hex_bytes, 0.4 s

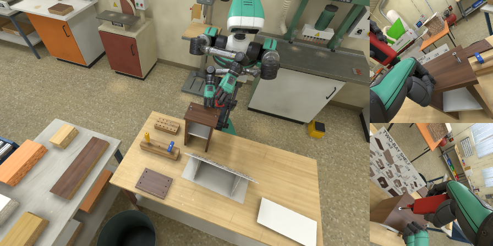R 218 723 718, -32 95 7, -30 -3 -95, 37, tips 12 21 124, 28 69 125, 6 77 126, -11 62 121, -27 66 109. L 154 874 791, -4 95 -32, 8 32 94, 0, tips 21 -44 80, 17 -51 125, 6 -44 75, -10 -40 66, -22 -39 60. Base. Camera 1209, 2 80 60, 100 -3 0

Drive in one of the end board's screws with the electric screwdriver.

800800800800800800D568008008007FD7BE7D27F880E8037F4805801800800800800800800800800800FFF800800800800800800800800800800800800800800800800800800
